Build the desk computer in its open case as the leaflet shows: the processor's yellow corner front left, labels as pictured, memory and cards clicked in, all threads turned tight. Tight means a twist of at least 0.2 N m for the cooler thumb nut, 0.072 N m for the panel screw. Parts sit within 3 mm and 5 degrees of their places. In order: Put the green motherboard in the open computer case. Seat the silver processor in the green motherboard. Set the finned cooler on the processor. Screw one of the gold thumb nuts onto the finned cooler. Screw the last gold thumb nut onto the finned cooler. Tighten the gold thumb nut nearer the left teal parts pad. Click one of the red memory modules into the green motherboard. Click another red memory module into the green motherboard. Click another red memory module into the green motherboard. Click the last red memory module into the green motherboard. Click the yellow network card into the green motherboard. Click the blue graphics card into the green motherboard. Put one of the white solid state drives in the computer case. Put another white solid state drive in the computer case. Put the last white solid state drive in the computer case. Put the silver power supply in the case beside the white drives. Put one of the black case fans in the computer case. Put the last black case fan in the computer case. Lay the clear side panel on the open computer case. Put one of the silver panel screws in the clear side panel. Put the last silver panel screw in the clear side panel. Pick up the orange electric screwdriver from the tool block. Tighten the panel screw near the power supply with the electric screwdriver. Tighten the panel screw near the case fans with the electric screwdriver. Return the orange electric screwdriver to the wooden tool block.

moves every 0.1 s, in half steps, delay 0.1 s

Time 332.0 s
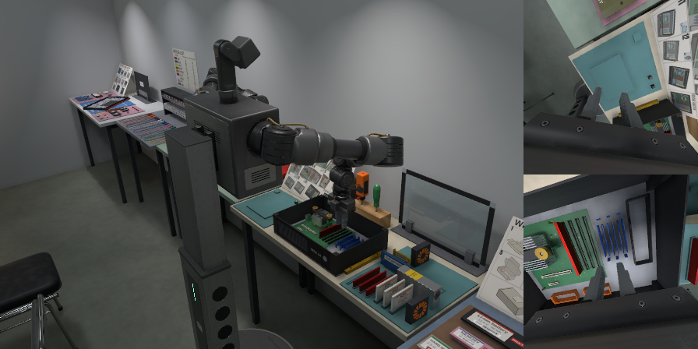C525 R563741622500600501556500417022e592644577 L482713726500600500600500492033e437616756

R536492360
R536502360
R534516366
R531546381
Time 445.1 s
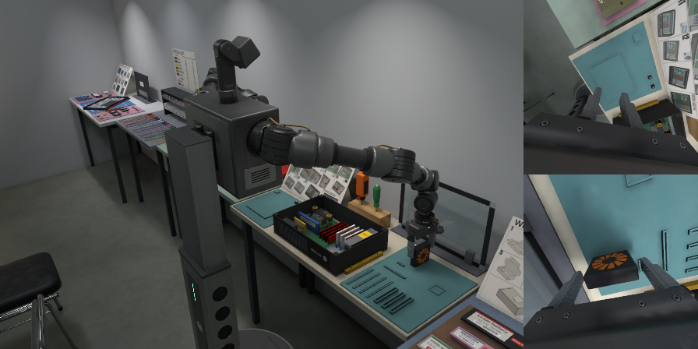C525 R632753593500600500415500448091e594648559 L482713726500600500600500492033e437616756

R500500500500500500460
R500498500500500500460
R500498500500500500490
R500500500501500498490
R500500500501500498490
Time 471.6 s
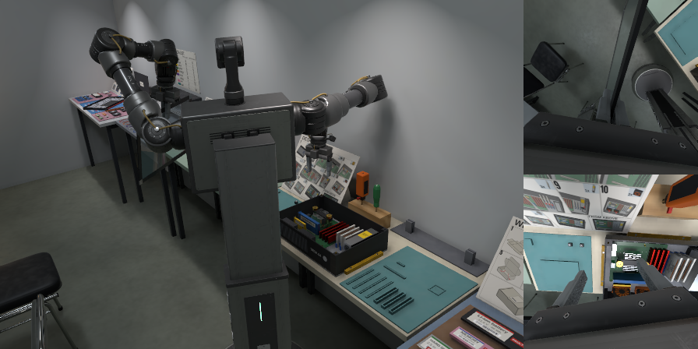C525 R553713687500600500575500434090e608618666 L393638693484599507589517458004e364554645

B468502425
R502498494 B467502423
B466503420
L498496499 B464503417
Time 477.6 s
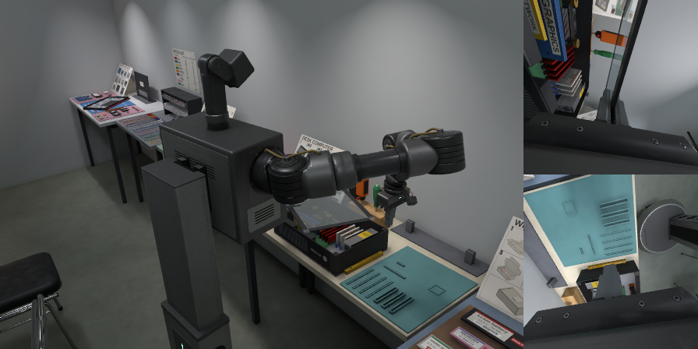C525 R590702564492599511418500443000e603613499 L523720633595501530502400499004e419694651

R451516609545500530500e501562498 L552550487501468496500e540572368
R454516604544498527500 L548548489501470496500e544558373
R463512584536500522500 L533530493501480496500e533536411
R474506557526500515500 L513510494
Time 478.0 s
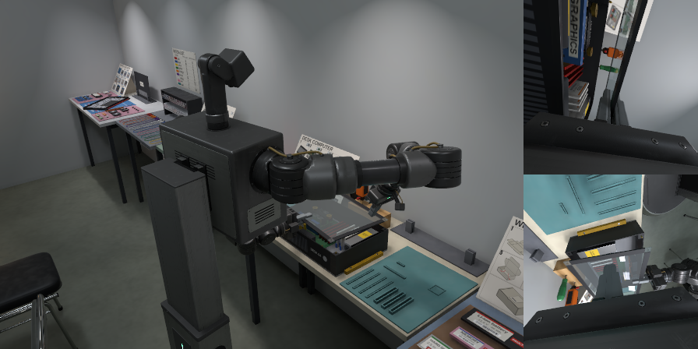C525 R580705587473588539417499445000e603625501 L534732632585501553501400500004e427710625

R484502531 L502496497502500497500
R492500512506500502500 L499494497
hold
hold
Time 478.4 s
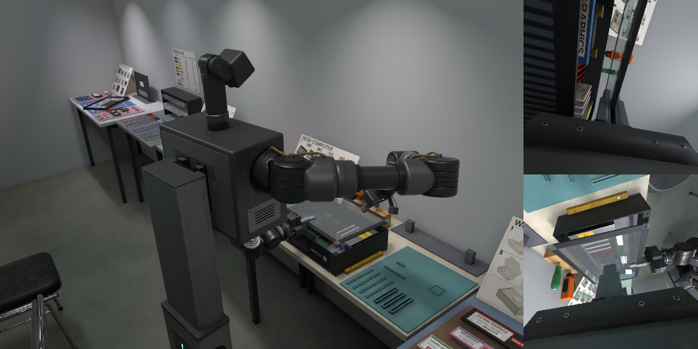C525 R577706595468581548417500445000e602631502 L535734631583502555502400501004e428711620

L501494498503500495500
hold
L498496499
hold
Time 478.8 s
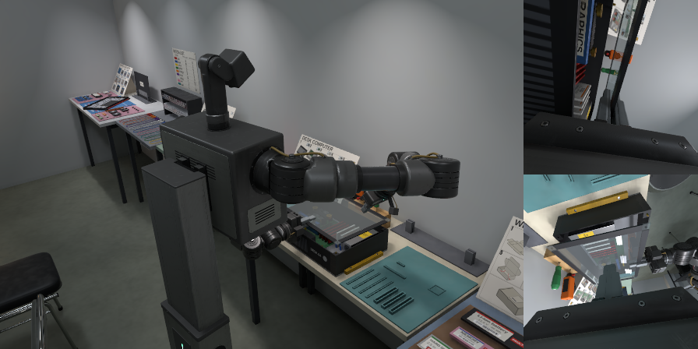C525 R577706595468581549417500445000e602631501 L536734631583501555501400500004e429711620

L498496499503500495500
R497498498
hold
hold
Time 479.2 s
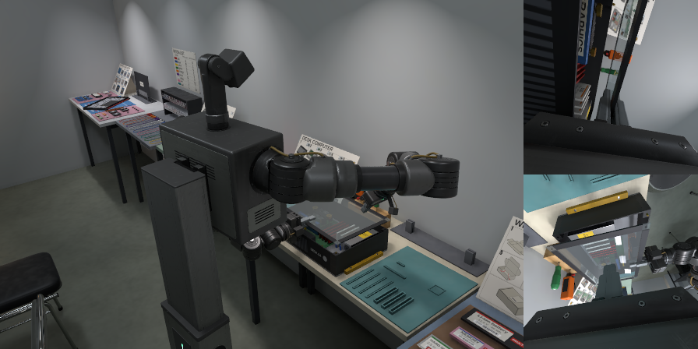C525 R577706595468581548417500445000e602631501 L536734631583500555500400500004e429712620

hold
L489502483501498498500e490508479
L481508471500496500500e481514461
L482512473500496500500e483510464
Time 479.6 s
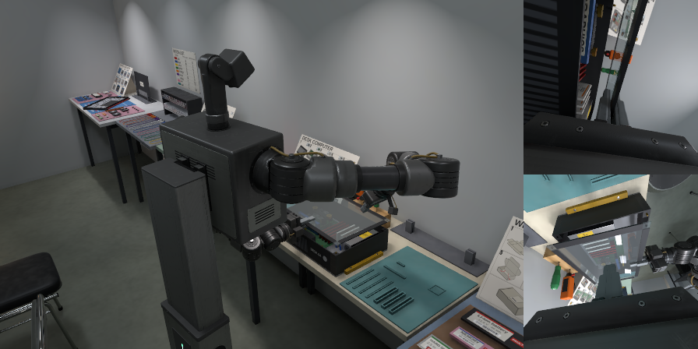C525 R577706595468581548417500445000e602631501 L534735629583501556501400500004e428712619

L492506490500498500500e493504486
L498504499e498500499
L502504501500500500500e499500502
Le499498502
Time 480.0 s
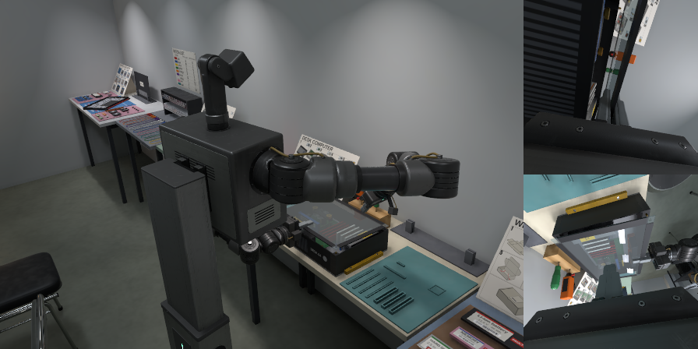C525 R577706595468581549417500445000e602631501 L533737627582504557504400502004e426714614

L500498500500500500500
L498496499500500500500
L500498500500500500500
hold
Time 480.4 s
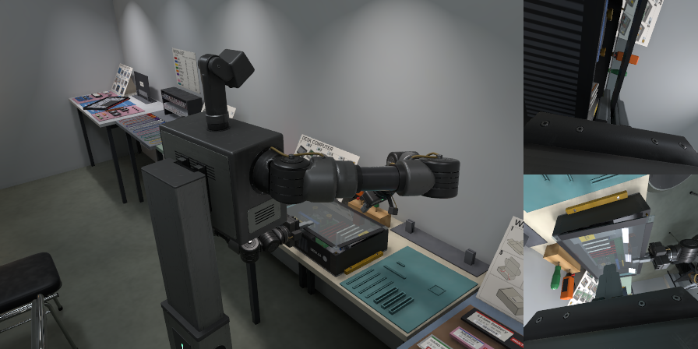C525 R577706594468581549417500445000e602631501 L533738627582508557507400504004e426713615

R500500500 L500498500501500498500
hold
hold
hold
hold
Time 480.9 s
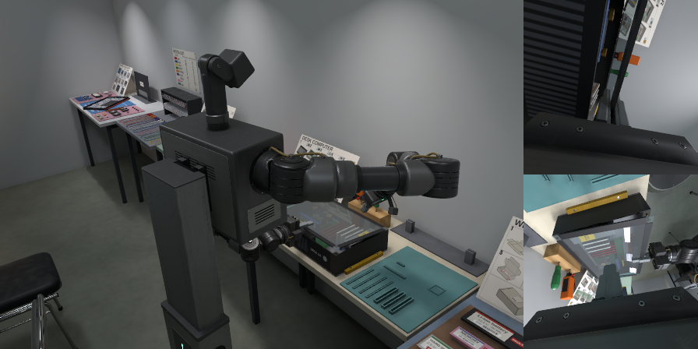C525 R577706595468581549417500445000e602631501 L533738627582509557507400505004e426713615

L500496500501500498500
L499494502
hold
hold
hold
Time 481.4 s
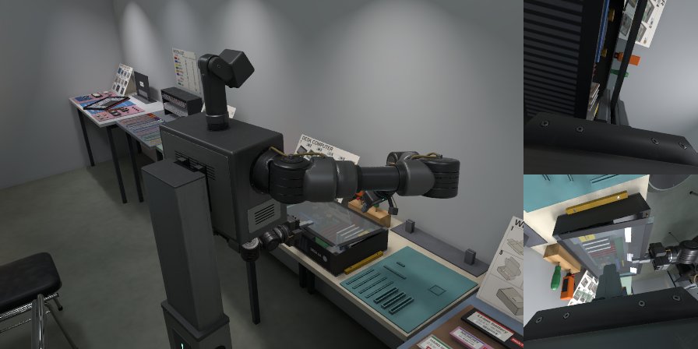C525 R577706595468581549417500445000e602631501 L533737627582509557508400505004e425713616

R509512511 L500498500500502500516
R521530526
R536552543497498498500
R549570559
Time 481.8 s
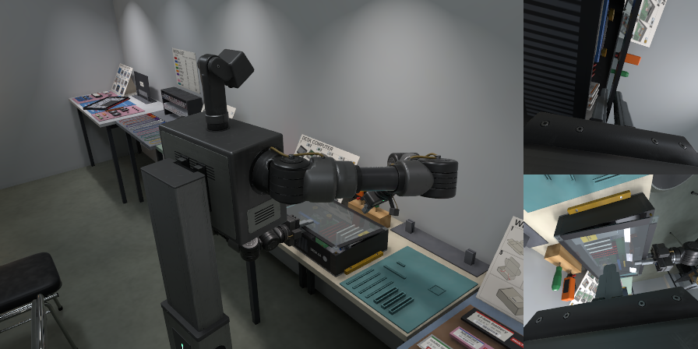C525 R580710598468581548417500445000e601634507 L533737627582510556508400505020e425713616

R557580569495500497500
R557582569496500495500 L500500500
R557580567496500495500
R551578560496500495500
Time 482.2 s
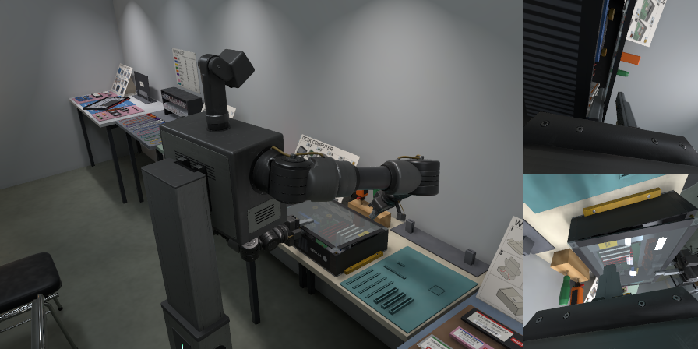C525 R590724610468583546417499444000e597640522 L533737627582509556508400505020e425713616

R533566541
R514554519
R505536503
R503522499
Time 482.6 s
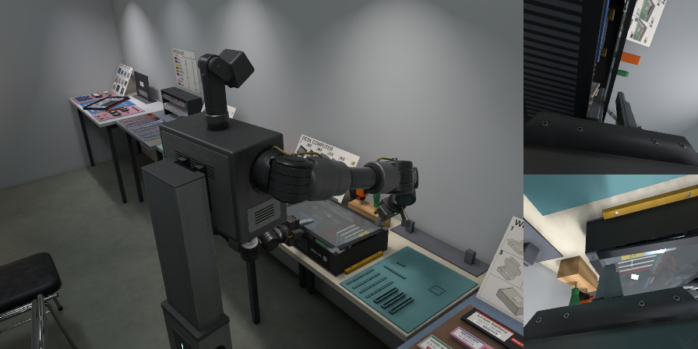C525 R597739619470585544417500444000e585650541 L533737627582509556508400505020e425713616

hold
hold
R498506499
hold
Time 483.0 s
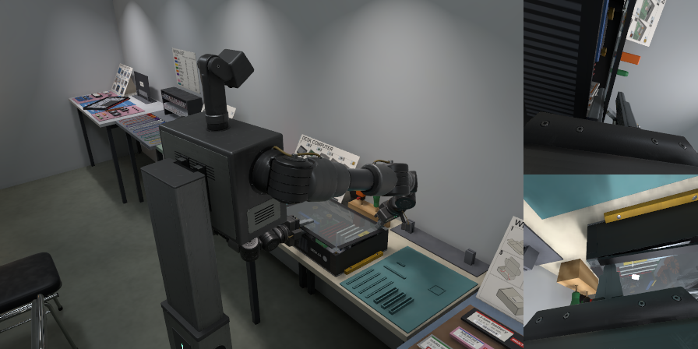C525 R597740619470584544417500444000e585651541 L533737627582509556508400505021e425713616

hold
L497500491497502501500
L492498483
L491498474498500503500
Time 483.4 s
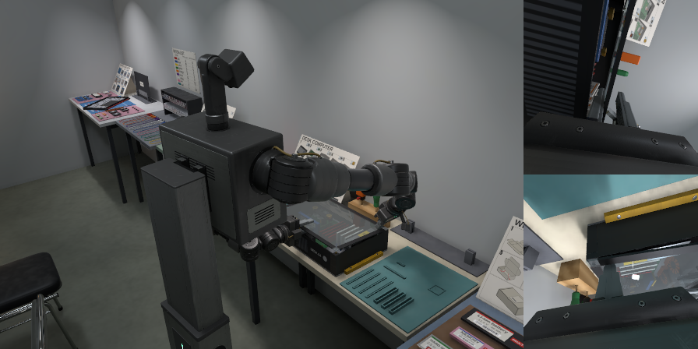C525 R597740619470584544417500444000e585651541 L533737627582509556508400505021e425713616

L489496469
L490496464498500503500
R498506499 L492496466498500503500
L493498471498500503500
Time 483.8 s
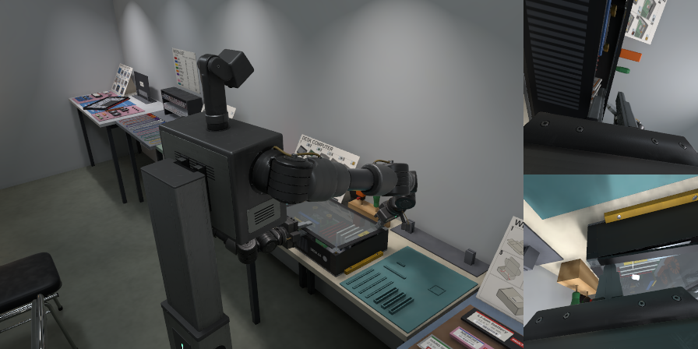C525 R597740619470585544417500444000e585651541 L531737621582511556509401506021e424714613

L494498477497500505500
L496500485491500513500e485502483
L498502492482500524500e486502488
L498502496478500533500
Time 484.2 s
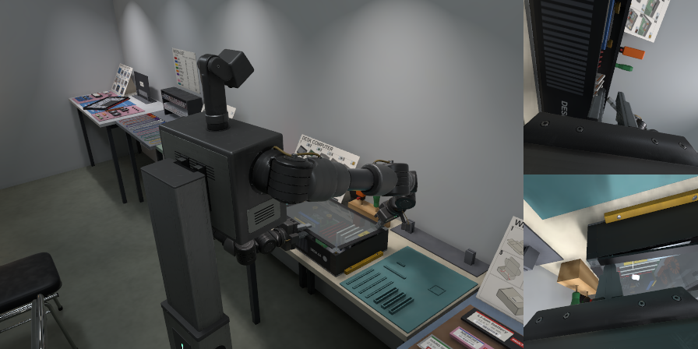C525 R597740619470585544417500444000e585650541 L530737617582517555514402510021e422715609

L498502499474500538500
L499502502473500540500
L499502502472500542500e537498496
L500500500472500542500
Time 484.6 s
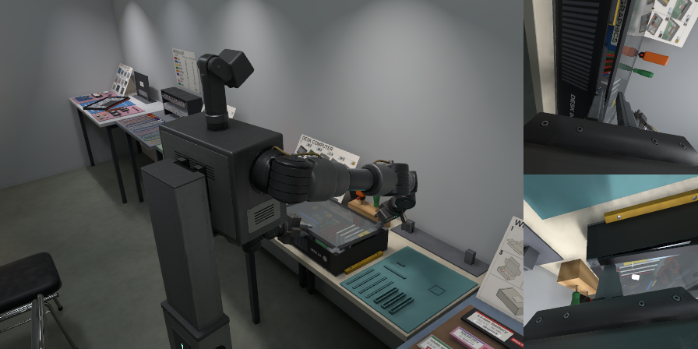C525 R597740619470585544417500444000e585651541 L529738616573546550538411526021e423715608

L499500497476500537500e552504455
L499504497484500523500e532506449
L499506497e507506461
L498506499499500502500e492504476
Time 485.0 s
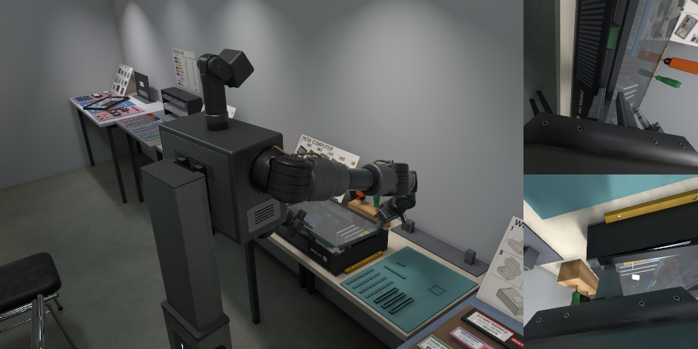C525 R597740619470584544417500444000e585651541 L529739616559571539559429540021e432716600

R498506499 L497504501e489504481
L496504499
R498506499 L497504498
hold
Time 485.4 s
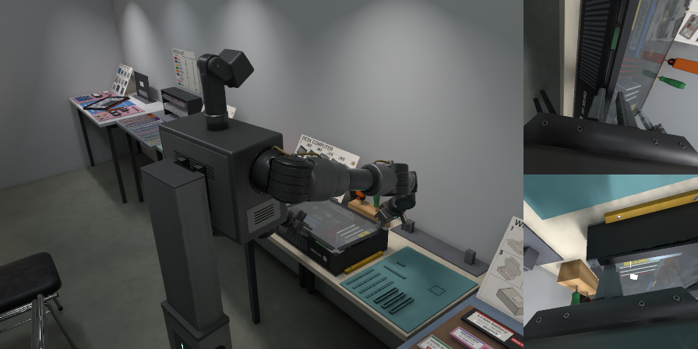C525 R597741619470585544417500444000e585651541 L528740616559571539559429540020e430716598

L498502499
R500506500 L498502499
L498502499
L497500498
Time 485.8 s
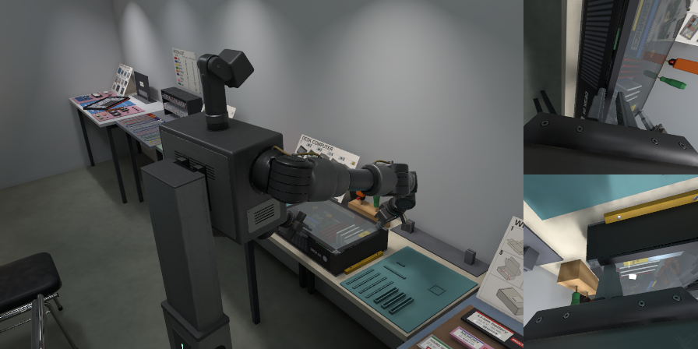C525 R597741618470585544417500444000e585651541 L528740615559571539559429540020e430716598

R500506500 L495498497
L492494494
L492490494e497502476
L495494497
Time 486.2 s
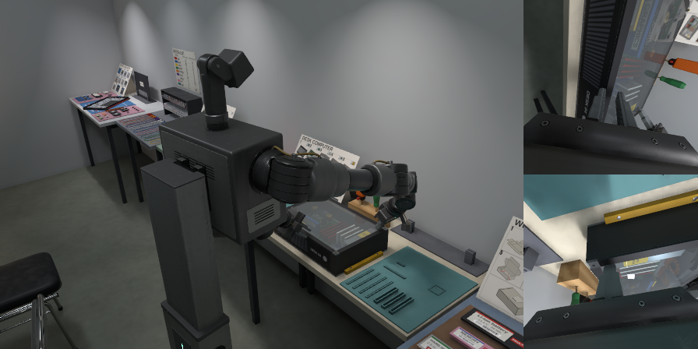C525 R597741618470585544417500444000e584651541 L526739614559571539559429539020e429716595

hold
hold
hold
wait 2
L503502502
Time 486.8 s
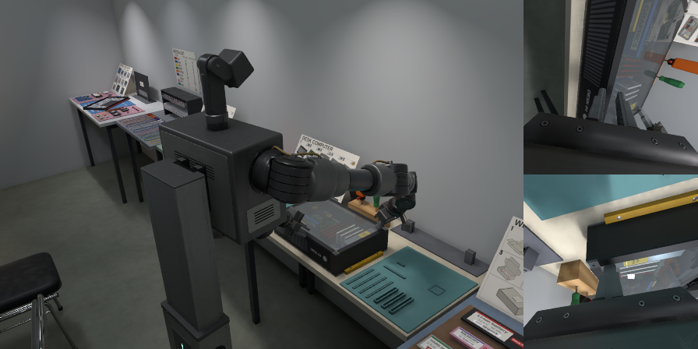C525 R597741618470585544417500444000e584651541 L526739614559571539559429539020e429716594

hold
hold
hold
R500490500 L488472518503512492500
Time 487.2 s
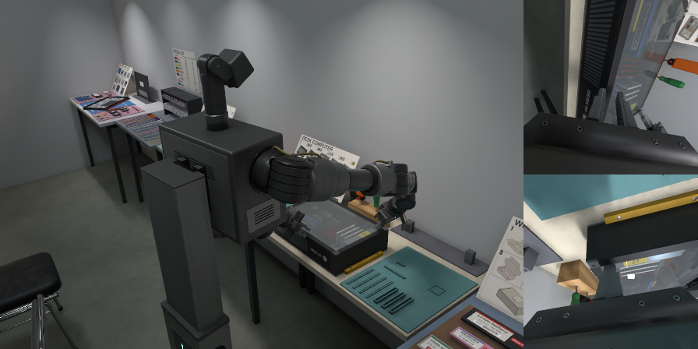C525 R597741618470585544417500444000e584651541 L526739614559571539559429539020e429716594

R498472499 L476444537508524484500
R497442498 L467422550512534479500
R487424491e541444457 L463414552511538476500e381430707
R474424471502500501500e547444433 L461414548508540477500e391384742
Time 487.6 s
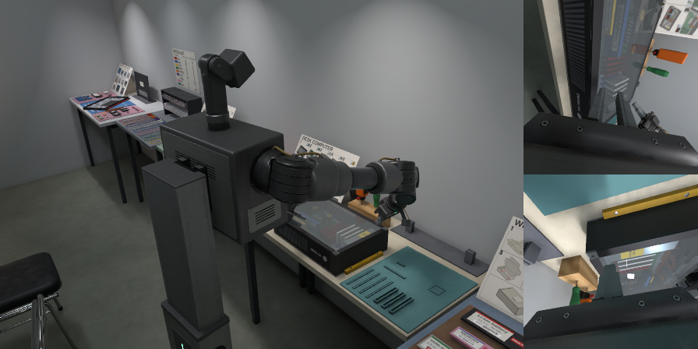C525 R596734618470585544417500444000e588647538 L522728622572561532556421525020e416714610

R459436453503500502500 L459422543505542482500e411350731
R450440438505500503500 L458426544503546485500e428322705
R444438429504500505500 L454428547499550490500
R437436425504500505500 L452434550498552499500
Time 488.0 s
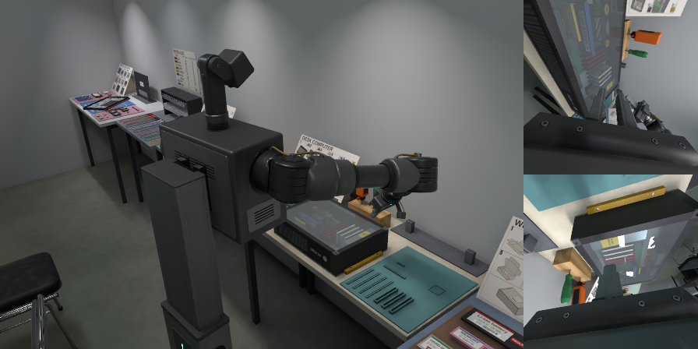C525 R588720608470583546417501444000e597638521 L514711632586550512549413506020e398688653

R433436424504498505500 L448442552499554509500
R444446436505498503500 L451458552501556520500
R461460454e507480442 L456472552506556531500
R477478473502500504500e504486469 L460488553513554542500
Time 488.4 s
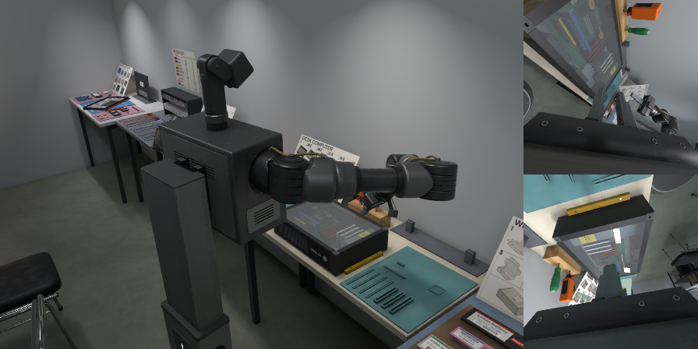C525 R575707593468581549417501444000e602632500 L503700643578558478556419482020e389651674

R492492490 L463500552519552551500
L466512552527550554500
L468518551534548557500
L472524546540546555500e631444530
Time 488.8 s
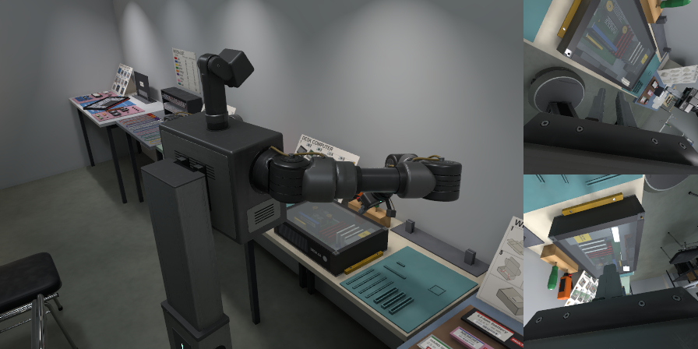C525 R574706592467581549417500444000e603631498 L496702653543585469568447449020e406642681

L474524545547544553500e639426523
L479522546548540547500e629420512
L483520544548534539500e620426501
L487514534536526529500e590442495
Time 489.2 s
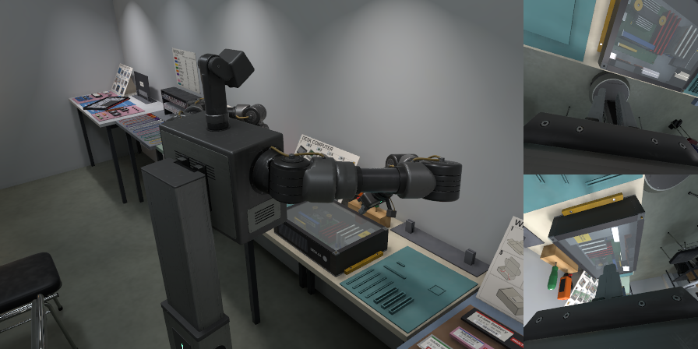C525 R574707592467581549417500444000e603632498 L492707661510599488562484423020e425631684

L491504518519512515500
hold
hold
hold
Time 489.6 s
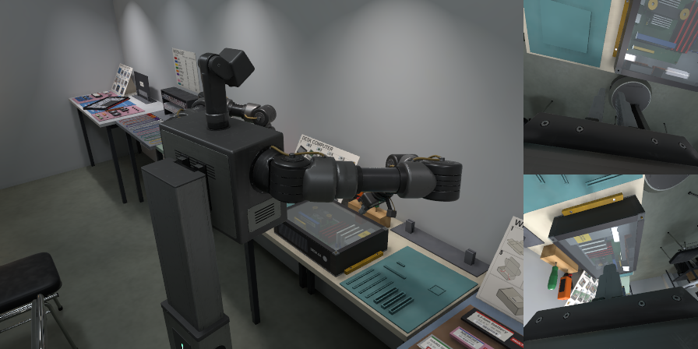C525 R574706592467581549417500444000e603631499 L491708664500600500556500417020e436624683

hold
hold
R501500498 L501500498
R501500498 L499500497
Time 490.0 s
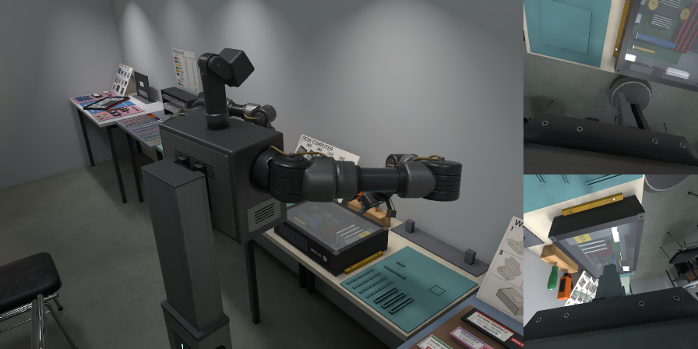C525 R574706592467581549417500444000e603631499 L491708664500600500556500417020e436624683

hold
hold
hold
B501500499
B504500489
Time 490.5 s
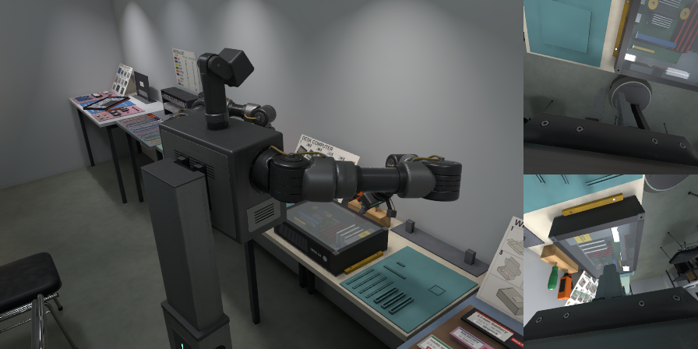C525 R574707592467581549417500444000e603631498 L491708664500600500556500417020e437624684

B510500473
L506502499 B517499457
R508504498 B522499445
R509504497 B525499437
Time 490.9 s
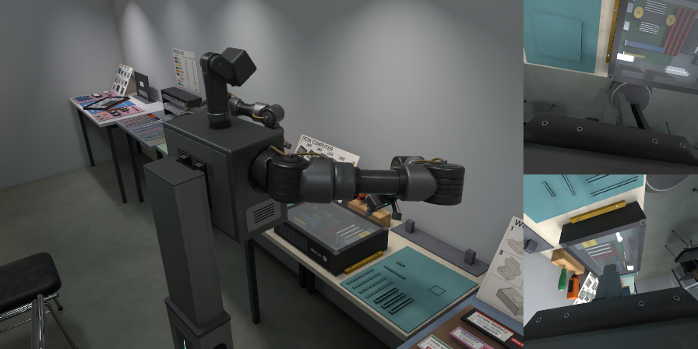C525 R583706583472581552412500452000e603631485 L507708663501600500548499412020e460624688

R505502496500500500500 L506500499 B526498434
B525499437
B522499446
B517499459
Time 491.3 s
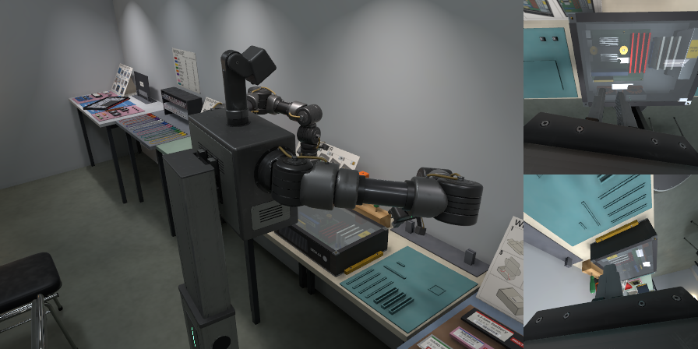C525 R600707565481581556405500468000e602631468 L538708657500600500532500405020e490624690

R496498502 L494498501 B510500474
R498498503
R494496506 L491498503
hold
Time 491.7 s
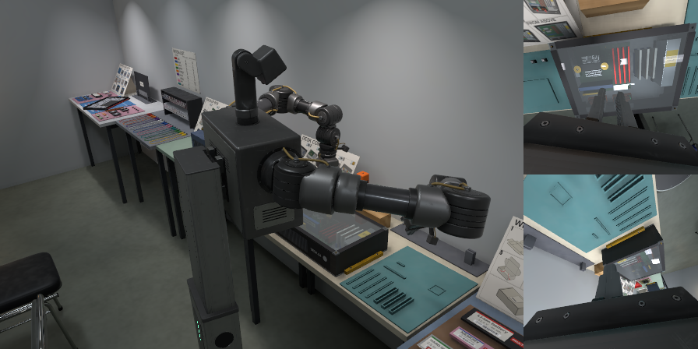C525 R606707556486581557403500476000e600631459 L552708652500600500524500403020e507624690

hold
hold
hold
hold
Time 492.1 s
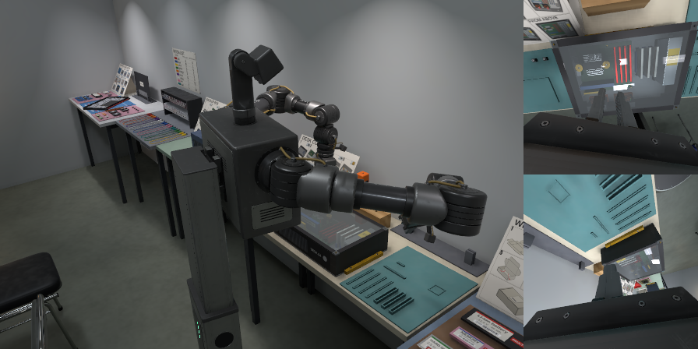C525 R605706557486581557403500476000e600631460 L551708653500600500525500403020e506624690

hold
hold
hold
hold
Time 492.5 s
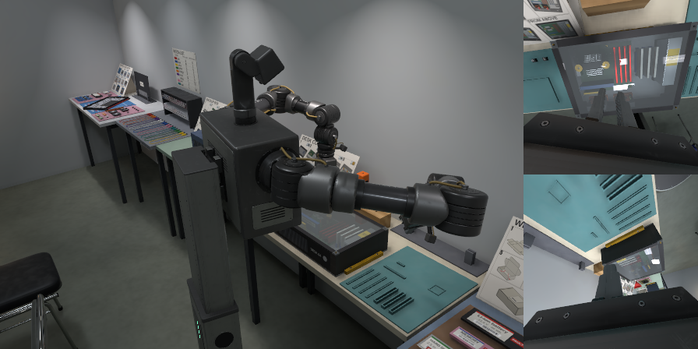C525 R605706557486581557403500476000e600631460 L551708653500600500525500403020e506624690

R496504478494502498500 L496510514500494500500e491496506
R488506449488504497500 L487524534500488500500e479490513
R478508411477508494500 L473544562500478500500e462492521
R471510382470510494500 L466558583500470500500e445508525
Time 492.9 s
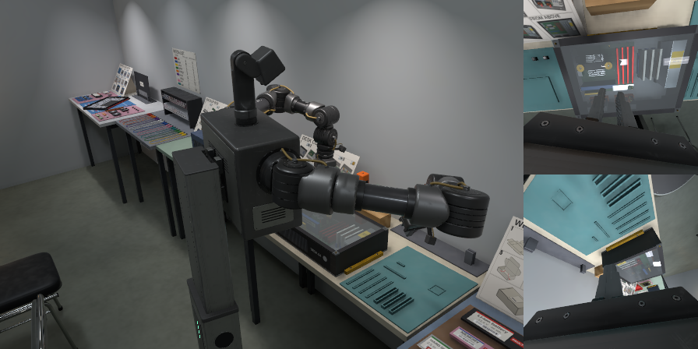C525 R604707550488584553403500478000e598629454 L550711658500600500530500405020e503623692

R466514364463512494500 L459570598500466500500e436528527
R466514357463512494500 L459574605500464500500
R466514357462512496500 L460574603501464498500
R466514357462512496500 L460572603501464498500
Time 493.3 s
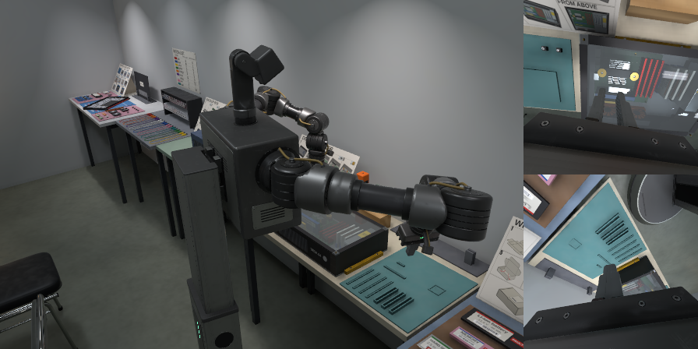C525 R597710523496595532401500486000e593624442 L541726677499600499552500415020e490629697

R466512357461512498500 L460572603501462498500
R467512362462510499500e476484464 L460572603500462500500
R473510388469508499500e483488472 L458574602500464500500
R481506425478506500500e489492483 L461574601503464499500
